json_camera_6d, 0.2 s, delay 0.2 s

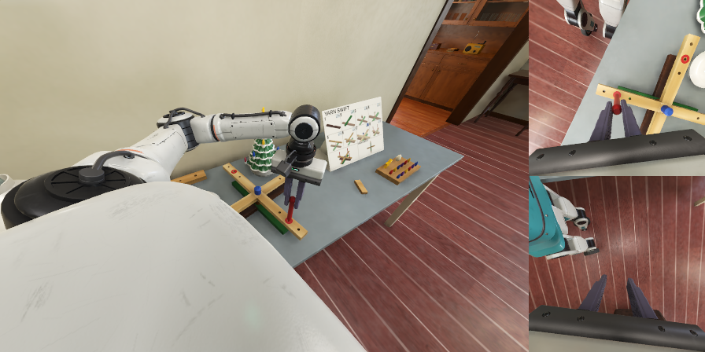R 366 296 38, 0 73 68, 97 -18 19, 47. L 85 80 543, 0 73 68, -91 -28 30, 20. Base. Head 52 43. Camera 606, 0 -73 -68
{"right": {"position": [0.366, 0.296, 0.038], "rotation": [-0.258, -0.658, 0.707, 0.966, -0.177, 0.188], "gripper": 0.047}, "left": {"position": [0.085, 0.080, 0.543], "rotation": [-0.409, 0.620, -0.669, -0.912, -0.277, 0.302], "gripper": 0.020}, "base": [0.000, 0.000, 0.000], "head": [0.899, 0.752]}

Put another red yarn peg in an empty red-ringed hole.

{"right": {"position": [0.366, 0.296, 0.038], "rotation": [-0.258, -0.658, 0.707, 0.966, -0.177, 0.188], "gripper": 0.047}, "left": {"position": [0.085, 0.083, 0.545], "rotation": [-0.409, 0.621, -0.669, -0.912, -0.276, 0.302], "gripper": 0.001}, "base": [0.000, 0.000, 0.000], "head": [0.899, 0.752]}
